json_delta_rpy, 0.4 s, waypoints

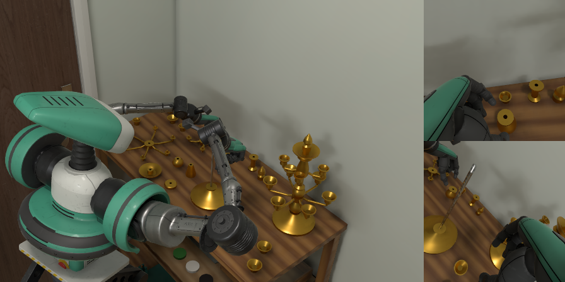R 410 -244 273, 0 0 -100, 100 0 0, 29, tips 15 16 124, 15 77 125, 7 43 74, -10 40 66, -21 39 59. L 667 -40 117, 0 -45 -90, -100 -1 0, 30, tips 15 -16 124, 15 -78 125, 6 -43 74, -10 -40 66, -21 -39 60. Base. Camera -660 -928 1336, 65 45 -61, 59 -81 4

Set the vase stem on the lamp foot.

{"right": {"position": {"x": -0.2, "y": -0.1, "z": -0.1}, "grip": 0.34, "thumb": {"thumb_x": 0.0, "thumb_y": -2.8, "thumb_z": 0.2}, "index": {"index_x": -0.1, "index_y": 3.0, "index_z": 0.1}, "middle": {"middle_x": -0.5, "middle_y": 0.1, "middle_z": 0.5}, "ring": {"ring_x": -0.1, "ring_y": 0.7, "ring_z": 0.7}, "little": {"little_x": 0.2, "little_y": -0.2, "little_z": 0.3}}, "left": {"position": {"x": 22.0, "y": -12.3, "z": -23.4}, "rotation": {"roll": -3.3, "pitch": -0.8, "yaw": 0.5}, "grip": 0.32, "thumb": {"thumb_x": -0.2, "thumb_y": 0.2, "thumb_z": -0.3}, "index": {"index_x": 0.4, "index_y": -0.3, "index_z": 0.1}, "middle": {"middle_x": 0.0, "middle_y": 0.0, "middle_z": 0.1}, "ring": {"ring_x": -0.1, "ring_y": 0.0, "ring_z": 0.0}, "little": {"little_x": 0.9, "little_y": 0.0, "little_z": 0.0}}, "base": {"forward": -0.1, "left": -0.1, "turn_left": 0.0}}
